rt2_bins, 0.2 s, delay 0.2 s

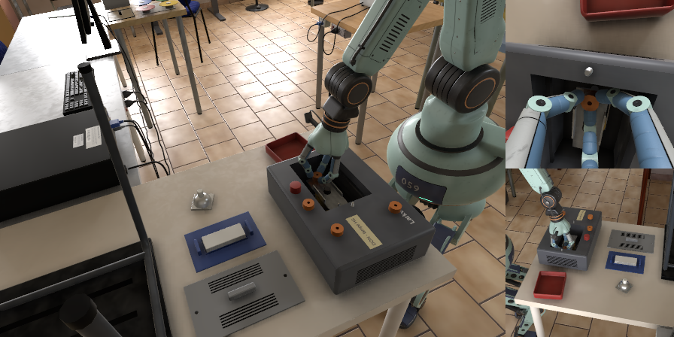R 307 -152 75, 15 -15 -98, -70 69 -21, 19, tips 0 -17 146, 15 9 146, -15 9 146. Base. Camera 825 254 664, -46 -60 -65, -74 67 -9

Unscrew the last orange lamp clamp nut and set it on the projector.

0 128 129 130 128 130 72 214 128 123 129 132 131 129 122 131 129 128 128 128
